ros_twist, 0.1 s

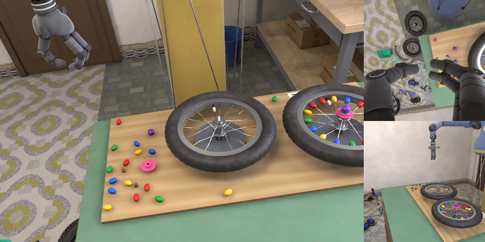R 460 -519 297, 0 0 -100, 40 92 0, 21, tips 0 -23 158, 15 21 160, -15 21 160. Camera 1359 -313 789, -74 9 -67, 22 97 -11

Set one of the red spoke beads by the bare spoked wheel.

twist: {linear: {x: -0.017, y: 0.040, z: -0.095}, angular: {x: 0.02, y: 0.00, z: 0.18}}
gripper: {position: 0.022}
thumb: {thumb_x: 0.000, thumb_y: 0.000, thumb_z: 0.000}
index: {index_x: 0.000, index_y: 0.000, index_z: 0.000}
middle: {middle_x: 0.000, middle_y: 0.000, middle_z: 0.000}
